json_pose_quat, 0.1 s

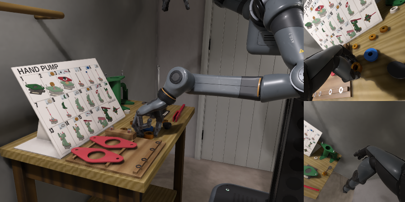R 473 -39 482, 0 0 -100, 100 0 0, 96, tips 17 -13 122, 29 106 123, 6 107 125, -18 107 121. L 407 410 12, -1 1 -100, -95 -31 0, 30, tips 16 -22 123, 26 -69 125, 6 -68 124, -13 -40 63. Base. Camera 98 1086 326, 39 -88 -26, -91 -41 1
{"right": {"position": [0.473, -0.039, 0.482], "rotation": [0.000, -0.707, -0.707, 0.000], "gripper": 0.096, "thumb": [0.017, -0.013, 0.122], "index": [0.029, 0.106, 0.123], "middle": [0.006, 0.107, 0.125], "ring": [-0.018, 0.107, 0.121]}, "left": {"position": [0.407, 0.410, 0.012], "rotation": [0.000, -0.811, 0.585, 0.004], "gripper": 0.030, "thumb": [0.016, -0.022, 0.123], "index": [0.026, -0.069, 0.125], "middle": [0.006, -0.068, 0.124], "ring": [-0.013, -0.040, 0.063]}, "base": [0.000, 0.000, 0.000]}

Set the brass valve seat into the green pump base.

{"left": {"gripper": 0.015, "thumb": [0.018, -0.035, 0.121], "index": [0.025, -0.061, 0.123], "middle": [0.006, -0.062, 0.123], "ring": [-0.013, -0.040, 0.060]}}
